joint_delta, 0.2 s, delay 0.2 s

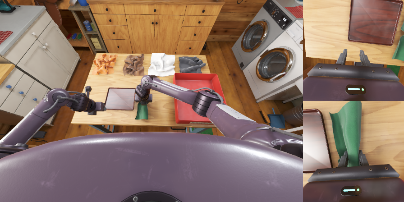R joints 49 2 -77 61 -64 -47 131, 472 52 16, 18 0 -98, 0 -100 0, 31. L joints -12 57 -6 117 -70 -42 102, 382 320 103, 26 0 -97, 0 -100 0, 39. Torso joints 845. Base. Head 0 63. Camera 118 3 736, 45 0 -89, 0 -100 0

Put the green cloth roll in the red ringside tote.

R502506509516481495513496 B500500500 E500500
